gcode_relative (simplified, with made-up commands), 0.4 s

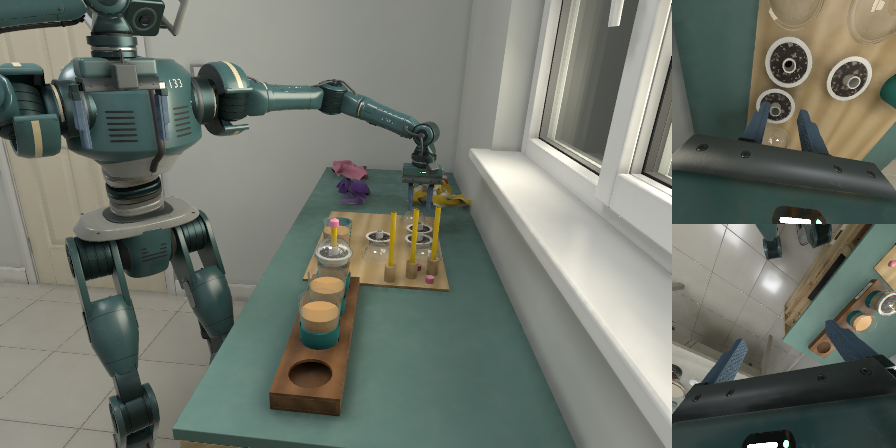R 349 -121 392, 0 0 -100, 0 100 0, 110. L 346 653 108, -1 -1 -100, -74 -68 1, 40. Base. Camera 1137 -350 530, -71 61 -36, 65 76 1

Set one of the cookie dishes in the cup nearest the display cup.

T2 G91 G1 X-12.1 Y27.4 Z-13.5
